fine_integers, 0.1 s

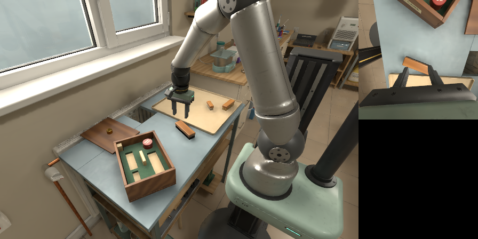R -67 -413 135, 1 0 -100, 13 -99 0, 50. Base. Camera 515 -13 625, -66 -46 -60, -57 82 -1
-6662,-41302,13468,31321,2049,78,5045,0,0,0

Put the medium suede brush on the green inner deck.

-11815,-40039,13016,31363,1508,-5,5045,-18,-2,0
